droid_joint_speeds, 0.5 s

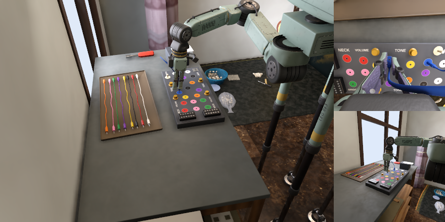R joints 92 105 -83 119 104 -84 28, 605 -206 72, 9 1 -100, 0 -100 -1, 10. Torso joints 579. Base. Camera 784 778 728, -10 -77 -63, -98 17 -5

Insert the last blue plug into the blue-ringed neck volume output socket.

[-0.01, -0.05, -0.07, 0.02, -0.08, 0.04, 0.02, 0.99, 0.000, 0.000, 0.000, 0.000]
